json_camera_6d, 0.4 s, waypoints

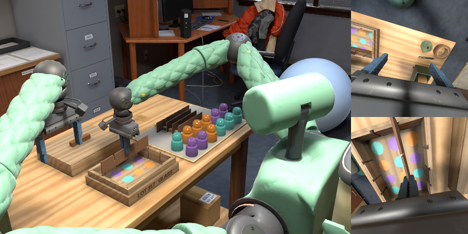R -187 125 1525, 2 90 43, -79 -25 55, 3. L -313 88 1113, 2 90 43, -58 36 -73, 110. Base. Camera 883, -2 -90 -43
{"right": {"position": [-0.187, 0.125, 1.525], "rotation": [-0.608, 0.354, -0.711, -0.794, -0.250, 0.554], "gripper": 0.003}, "left": {"position": [-0.313, 0.088, 1.113], "rotation": [0.813, 0.240, -0.531, -0.583, 0.360, -0.728], "gripper": 0.110}, "base": [0.000, 0.000, 0.000]}

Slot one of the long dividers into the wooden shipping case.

{"right": {"position": [-0.186, 0.139, 1.532], "rotation": [-0.607, 0.352, -0.712, -0.794, -0.251, 0.553], "gripper": 0.000}, "left": {"position": [-0.313, 0.087, 1.114], "rotation": [0.812, 0.240, -0.532, -0.583, 0.360, -0.728], "gripper": 0.110}, "base": [0.000, 0.000, 0.000]}
